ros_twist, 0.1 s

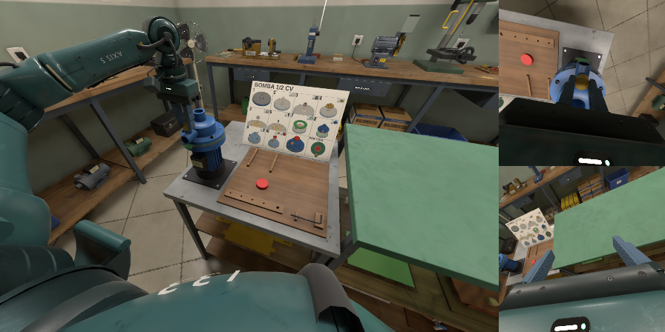R 214 -502 483, 86 4 -50, -4 -99 -14, 110. L 465 362 256, 0 -1 -100, 6 100 -1, 25. Base. Head 20 42. Camera 107 29 498, 69 26 -68, 35 -94 0

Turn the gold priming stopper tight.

right_twist: {linear: {x: 0.000, y: 0.000, z: 0.000}, angular: {x: 0.00, y: 0.00, z: 0.00}}
right_gripper: {position: 0.110}
left_twist: {linear: {x: 0.001, y: 0.000, z: 0.000}, angular: {x: 0.00, y: 0.07, z: -0.25}}
left_gripper: {position: 0.000}
cmd_vel: {linear: {x: 0.000, y: 0.000}, angular: {z: 0.00}}
head: {pan: 0.00, tilt: 0.00}
